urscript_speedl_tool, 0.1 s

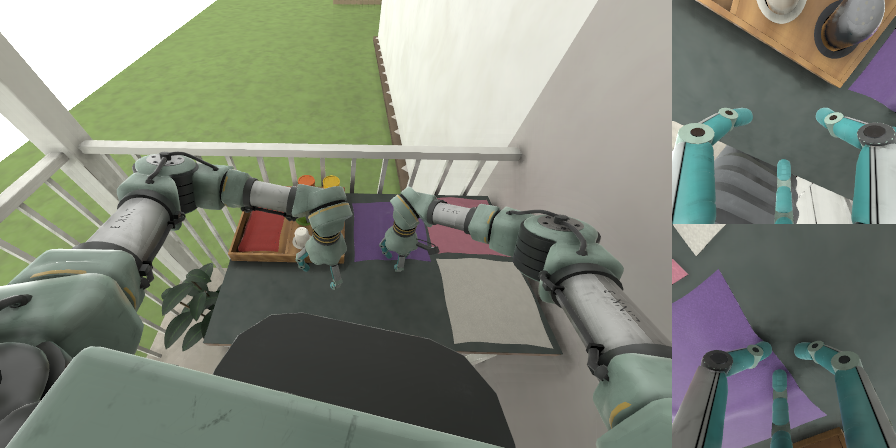R 188 690 402, 5 100 -4, -89 2 -46, 32, tips 0 -25 147, 19 11 146, -24 8 147. L -29 593 320, -5 100 0, 54 3 84, 81, tips 0 49 147, 42 -24 147, -42 -24 147. Base. Head 12 52. Camera 707, 0 79 62, 100 0 0

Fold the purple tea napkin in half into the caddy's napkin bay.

speedl(in_tool([0.024, 0.013, 0.003, 0.00, 0.00, 0.00]), a=5) # right
rq_move(186) # right
set_thumb([0.000, 0.000, 0.000]) # right
set_index([0.000, 0.000, 0.000]) # right
set_middle([0.000, 0.000, 0.000]) # right
speedl(in_tool([0.000, 0.000, 0.000, 0.00, 0.00, 0.00]), a=5) # left
rq_move(109) # left
set_thumb([0.000, 0.000, 0.000]) # left
set_index([0.000, 0.000, 0.000]) # left
set_middle([0.000, 0.000, 0.000]) # left
set_base([0.000, 0.000, 0.00])
set_head([0.00, 0.00])
